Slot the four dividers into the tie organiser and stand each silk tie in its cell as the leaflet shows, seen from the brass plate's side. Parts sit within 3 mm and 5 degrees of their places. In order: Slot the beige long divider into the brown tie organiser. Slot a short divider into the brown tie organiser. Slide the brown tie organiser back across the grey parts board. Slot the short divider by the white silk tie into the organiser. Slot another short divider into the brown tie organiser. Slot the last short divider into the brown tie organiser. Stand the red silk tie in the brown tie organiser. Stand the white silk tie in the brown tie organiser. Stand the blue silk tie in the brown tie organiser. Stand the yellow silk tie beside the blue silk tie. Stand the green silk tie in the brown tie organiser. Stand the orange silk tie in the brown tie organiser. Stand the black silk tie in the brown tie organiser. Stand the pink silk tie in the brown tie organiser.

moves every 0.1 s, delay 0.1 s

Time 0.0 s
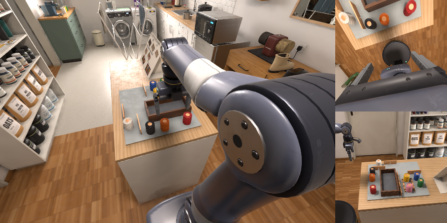C544 R507594353500600501596500529110e529523274

hold
R501497500
R501490500e500491500
R500482500e500482500
R500477500e500478500
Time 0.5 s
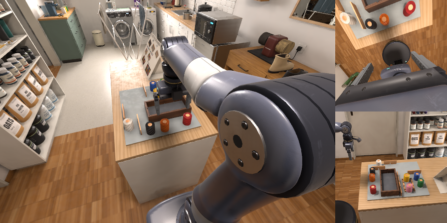C544 R507594353500600500596500529110e529524274

R500475500e500479499
R501477500e500480499
R501481500e500480500
R501488500e500481501
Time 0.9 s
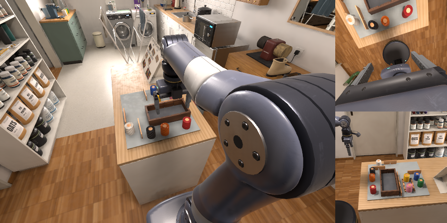C544 R507593353500600501596500529110e529524273

hold
hold
hold
hold
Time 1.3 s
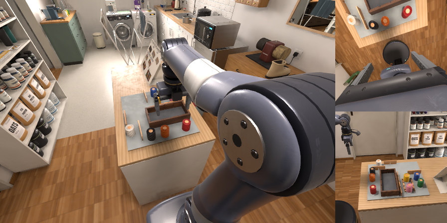C544 R507595353500600500596500529110e529523274

hold
B502499500
B510493500
B523484500
B535476500
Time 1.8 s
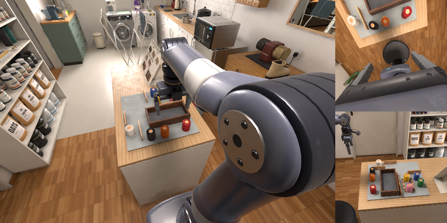C544 R507594354500600501596500529110e529523275

B541472500
R500500501 B544471500
B540473500
B532478500
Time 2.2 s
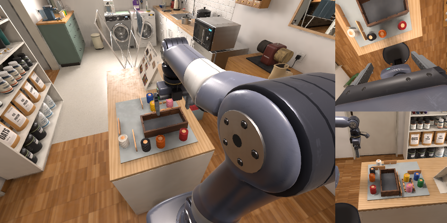C544 R507594353500600500596500529110e529523274

B520486500
hold
hold
hold
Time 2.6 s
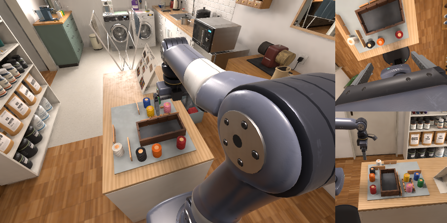C545 R507595353500600500596500529110e529523273

hold
hold
hold
hold
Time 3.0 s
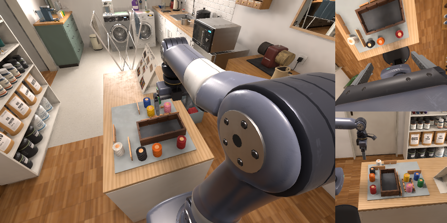C544 R507594353500600500596500529110e529523274

R503501510500506500460
R505505521500514500460
R506515531500520500460
R507525537500524500460
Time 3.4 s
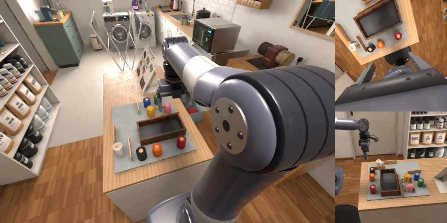C544 R508596360500600500599500515092e528523278

R508531540500525500460
R509533541500526500460
R509534540501525500460
R508534539501525500460
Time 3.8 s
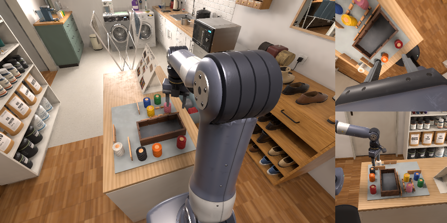C544 R511610377500600499597500477056e525526296

R508534538501524500467
R508536538501524500500
R508536537501524500500
R507535537501523500500
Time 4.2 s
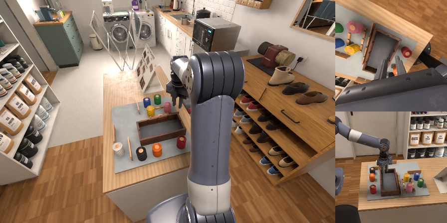C544 R514625394500600500582500443020e524534315

R508536537501523500500
R507536536500522500500
R507537535500521500500
R507536534501520500500
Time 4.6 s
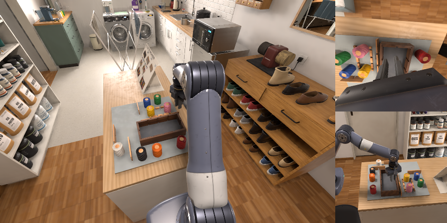C544 R517641411500600499558499419018e524547333

R507534531501518500500
R505530526501515500500
R504525520501511500500
R503521515501507500500
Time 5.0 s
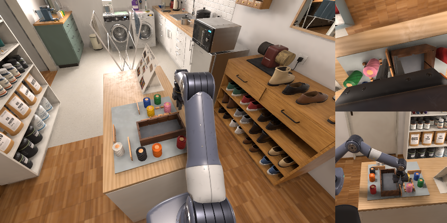C544 R520656424500600499536499407018e525562346

R502515509
R502510504
R501504502
hold
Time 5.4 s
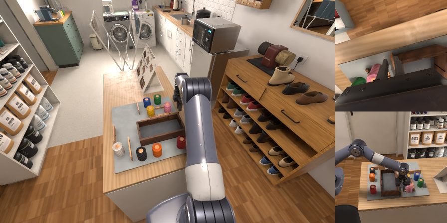C544 R521662427500600500532500405018e525570351

R500499499
R500499499500501500500
hold
hold
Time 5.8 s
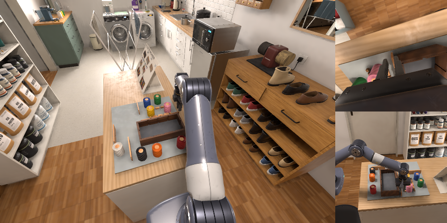C544 R521662428500600500531500405018e525570351

hold
hold
R501499498
R501498498
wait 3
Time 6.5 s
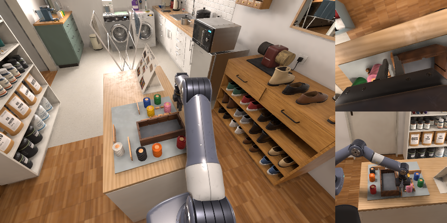C544 R521662428500600500531500405018e525570351

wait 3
R500506498
R500513497
R500517498
R501516499
R501516499
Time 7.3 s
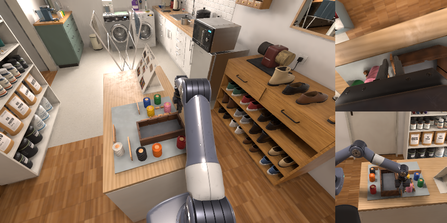C544 R521667427500600500531500405018e525572352

R500516498
R500513499
R500508499
R501504499
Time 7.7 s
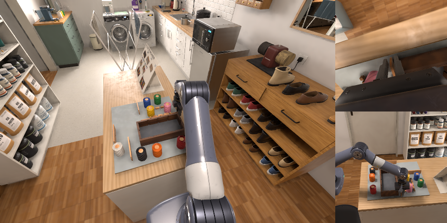C544 R521674427500600500531500405018e525575353

hold
hold
R500499499500500500481
hold
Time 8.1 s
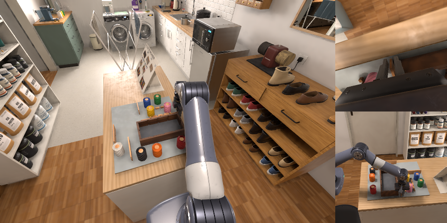C544 R521675427500600500531500405018e525576354

hold
hold
hold
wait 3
R500499502
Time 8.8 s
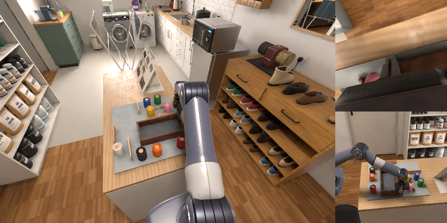C544 R521675427500600500531500405005e525576354

R499499504501501500500
R498499504
R498499504500501500500
R499500504
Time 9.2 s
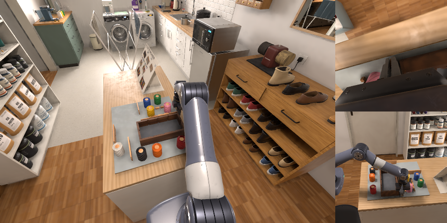C544 R520675428500600500530500405005e525577354

R499500504
hold
hold
hold
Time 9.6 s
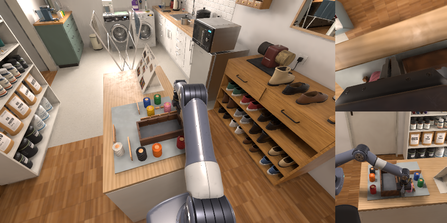C544 R520675430500600500529500404005e525579355

hold
hold
hold
R500499500500500500514
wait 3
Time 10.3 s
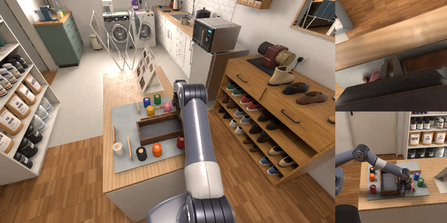C544 R520675430500600500529500404016e524579355

hold
hold
R496490498
R490481496
R479477492
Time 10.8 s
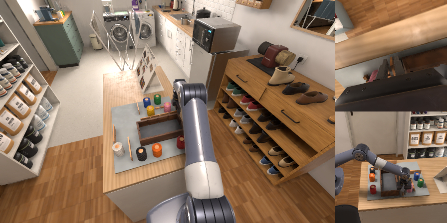C544 R518672430500600500529500404019e524578355

R469478490
R464481488
R461484487
R465489488
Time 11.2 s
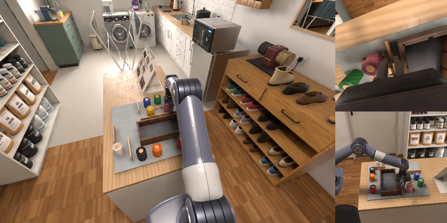C544 R504664426500600500529500404019e518571351

R469492490
R475496491
R480498493
R487501495
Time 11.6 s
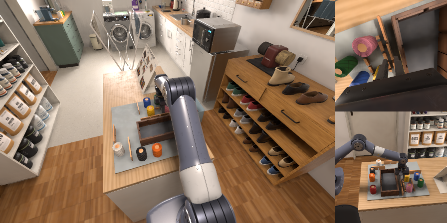C544 R492661422500600500529500404019e511568348

R492502497
R497502498
hold
hold
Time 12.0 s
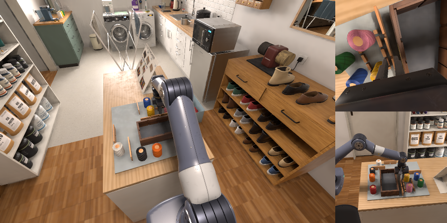C544 R488662421500600500529500404019e509568347

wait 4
R501506499
R501513498
R501517498
R501517499
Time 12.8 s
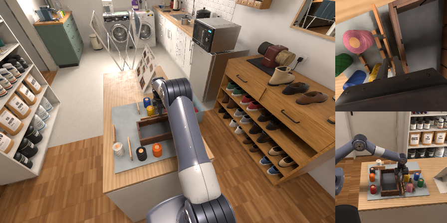C544 R489666421500600500529500404019e509569348

R501517499
R500515499
R500511499
R501508499
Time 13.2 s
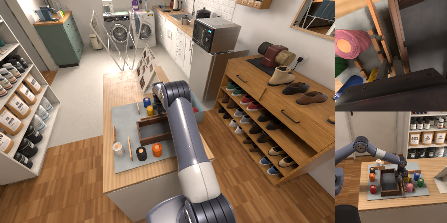C544 R488673420500600500529500404019e508573350

R501503499
hold
hold
R500499499500500500481
hold
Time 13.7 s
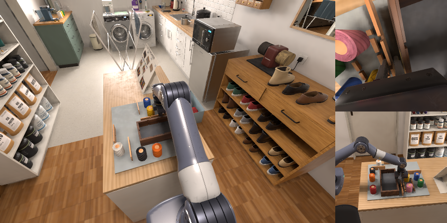C544 R489675420500600500529500404019e508574350

hold
hold
hold
hold
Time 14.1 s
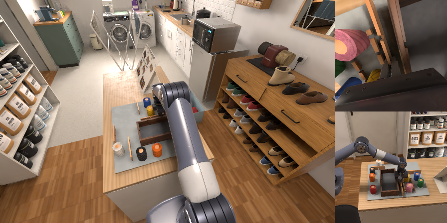C544 R488675420500600500529500404005e508574350

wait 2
R501489500
R501476499
R501465493
R502461485
R502465473500500501500
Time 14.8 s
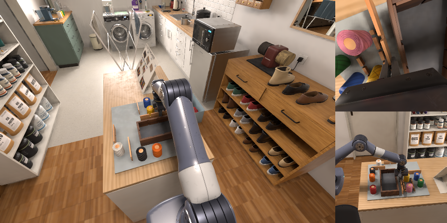C544 R489666419500600500529500404005e509568347

R503476463
R504486461499500501500
R504494464
R503499470499500501500
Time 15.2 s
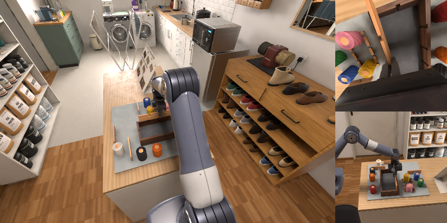C544 R490655405498600500529501404005e511553337

R502502476
R502504484
R501504490
R501503496
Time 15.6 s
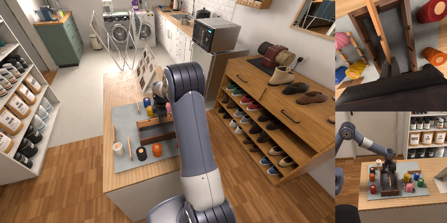C544 R491656395497600499529500404005e512547331

hold
hold
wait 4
R500500499
R500501498
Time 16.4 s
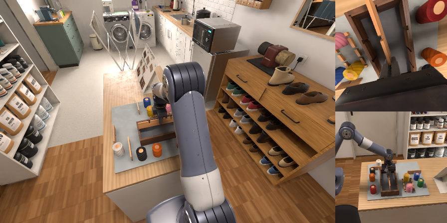C544 R491657394497600499529500404005e512547331

R501502498
R501502499
R501502499
R500502499500500501500
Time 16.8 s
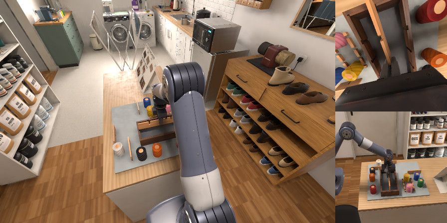C544 R491658394497600499529500404005e511548331

R500503499
R501504500500500501500
R501503500
R502502499500500501500
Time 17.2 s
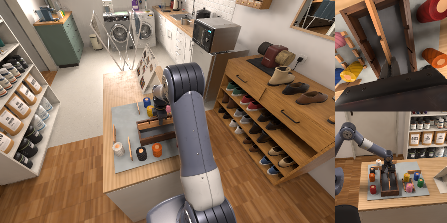C544 R491660394496600499530500404005e512548332

R502502499
R503501500
R503501500501500499500
R502502499501500497500
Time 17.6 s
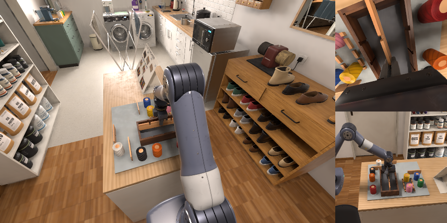C544 R491661394495600499530500404005e512549333

R501503499501500497500
R500503499501500497500
R500503499
R500503499
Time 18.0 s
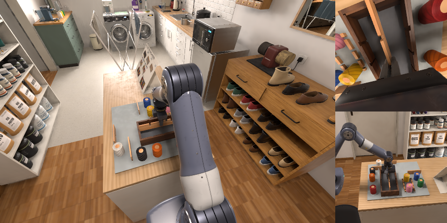C544 R491662394499600500529500404005e511549333

R501504499
R501504499
R501504499
R501504499
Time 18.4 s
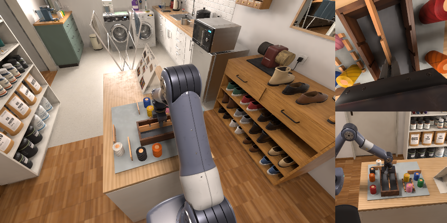C544 R491664394500600500529500404005e510550334

R501504499
R500504499
R500504499
R501504499
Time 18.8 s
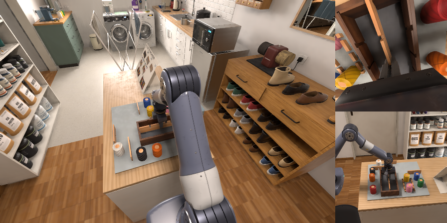C544 R491666394500600500529500404005e510551335

R501504499
R501504499
R501504499
R501504499
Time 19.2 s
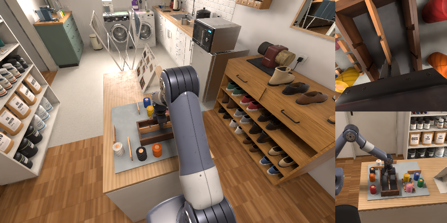C544 R491669394500600500529500404005e509553336

R501504499
R501504499
R500504499
R500504499
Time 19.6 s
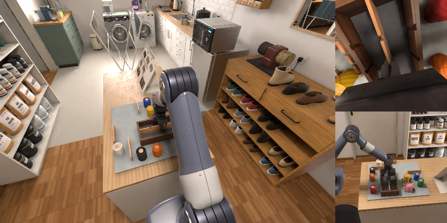C544 R491671394500600500529500404005e509554336

R501503499
R501501499
hold
hold
R501499499
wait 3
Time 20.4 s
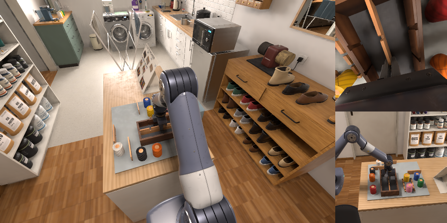C544 R491672394500600500529500404005e509554337

R501499499500500500514
hold
hold
R500499500
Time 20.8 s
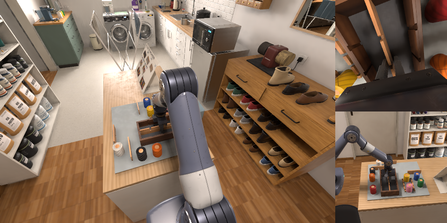C544 R491672394500600500529500404019e509554337

hold
hold
R501488499
R500476498500499500503
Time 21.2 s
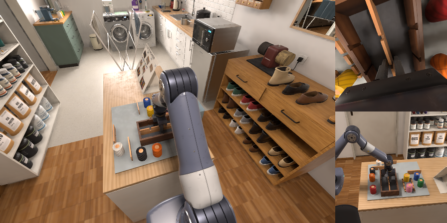C544 R491671394500600500529500404019e509554337

R493468493500491500500
R485467488500483500500
R479475484500476500500
R475485482500472500500
